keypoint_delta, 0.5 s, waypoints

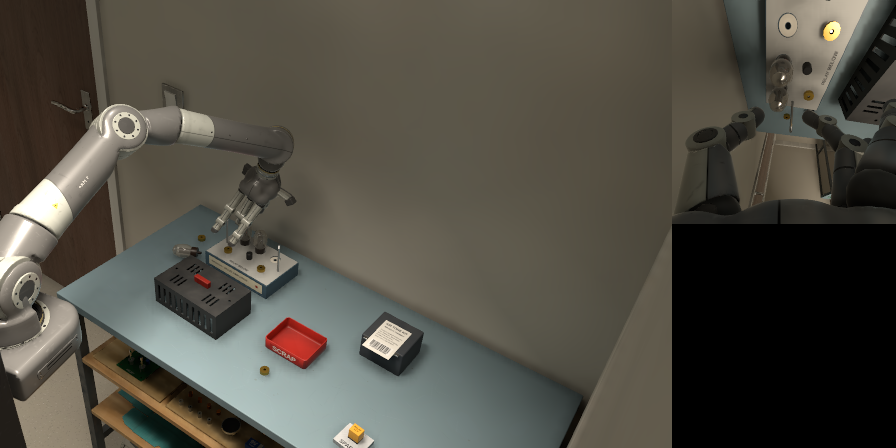R -132 1094 1544, -22 95 23, -53 8 -84, 51, tips 0 -39 176, 30 124 157, 0 36 178, -30 122 160. Base. Camera 1272, 5 58 81, 100 -9 0

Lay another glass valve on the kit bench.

R551532487457487511454475524t500500500i500500500m500500500r500504496 B500500500
